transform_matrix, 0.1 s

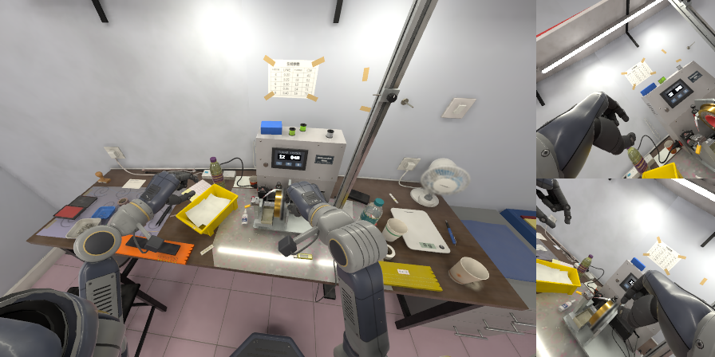R 441 -21 1107, 45 21 -87, 79 36 50, 0, tips 15 37 124, 16 57 125, 6 44 68, -10 42 60, -22 41 54. L 464 267 1126, 72 -26 -65, -61 22 -76, 13, tips 15 -27 124, 15 -66 125, 6 -44 74, -10 -40 66, -21 -39 60. Base. Head 6 43. Camera 113 8 1508, 73 7 -68, 10 -100 0
right matrix: -0.421 0.787 0.451 0.441 0.907 0.363 0.214 -0.021 0.005 0.499 -0.867 1.107; gripper: 0.000; thumb: 0.015 0.037 0.124; index: 0.016 0.057 0.125; middle: 0.006 0.044 0.068; ring: -0.010 0.042 0.060; little: -0.022 0.041 0.054
left matrix: -0.340 -0.607 0.718 0.464 -0.940 0.219 -0.260 0.267 0.000 -0.764 -0.646 1.126; gripper: 0.013; thumb: 0.015 -0.027 0.124; index: 0.015 -0.066 0.125; middle: 0.006 -0.044 0.074; ring: -0.010 -0.040 0.066; little: -0.021 -0.039 0.060
base: 0.000 0.000 0.000
head: 0.097 0.749

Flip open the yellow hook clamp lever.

right matrix: -0.421 0.788 0.450 0.442 0.907 0.364 0.212 -0.020 0.004 0.497 -0.868 1.107; thumb: 0.015 0.040 0.123; index: 0.016 0.055 0.124; middle: 0.006 0.044 0.067; little: -0.021 0.040 0.054
left matrix: -0.340 -0.608 0.718 0.464 -0.940 0.220 -0.260 0.268 0.000 -0.763 -0.646 1.126; gripper: 0.012; index: 0.015 -0.065 0.125; middle: 0.006 -0.043 0.074; little: -0.021 -0.039 0.059
base: -0.007 -0.003 -0.029
